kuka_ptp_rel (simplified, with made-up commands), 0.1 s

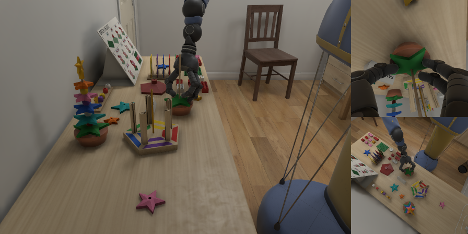R joints 96 34 -125 113 -30 -8 19, 703 -8 795, 16 46 -87, -80 58 16, 50, tips 0 -37 159, 15 39 170, -15 31 159. Torso joints 702. Camera 651 960 1245, 6 -87 -49, -100 -7 0

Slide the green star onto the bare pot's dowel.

PTP_REL {A1 0.53, A2 0.06, A3 -0.20, A4 0.36, A5 -0.01, A6 0.10, A7 0.33}
GRIP(50.6)
SET_torso({t1 2.8})
